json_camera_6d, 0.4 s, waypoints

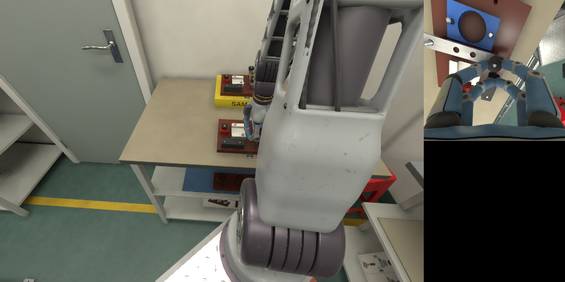R 150 -24 653, 0 67 74, 26 72 -64, 21, tips 18 -17 147, 18 19 146, -18 6 143, -18 -6 143. Base. Camera 543, 0 -67 -74
{"arm": {"position": [0.150, -0.024, 0.653], "rotation": [0.966, -0.190, 0.174, 0.257, 0.720, -0.645], "gripper": 0.021, "thumb": [0.018, -0.017, 0.147], "index": [0.018, 0.019, 0.146], "middle": [-0.018, 0.006, 0.143], "ring": [-0.018, -0.006, 0.143]}, "base": [0.000, 0.000, 0.000]}

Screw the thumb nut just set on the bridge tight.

{"arm": {"position": [0.150, -0.026, 0.654], "rotation": [0.994, -0.082, 0.076, 0.112, 0.740, -0.663], "gripper": 0.006, "thumb": [0.018, -0.005, 0.142], "index": [0.018, 0.005, 0.141], "middle": [-0.018, 0.001, 0.141], "ring": [-0.018, -0.001, 0.141]}, "base": [0.000, 0.000, 0.000]}
